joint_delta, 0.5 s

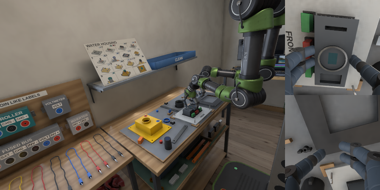R joints -16 -6 104 -18 -63 -151, 484 -140 85, 0 0 -100, -98 17 0, 23, tips 0 -21 145, 12 20 147, -12 20 146. L joints -27 -8 106 -19 -62 -149, 443 70 75, -1 -1 -100, 100 0 -1, 55, tips 0 37 145, 12 -36 147, -12 -36 146. Torso joints 728. Base. Camera -70 932 586, 74 -58 -35, -66 -74 -16

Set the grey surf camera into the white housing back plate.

R500500500500500500501t500501500i500499500m500500500 L500501492498507503485t500467489i500528493m500527493 B500500500
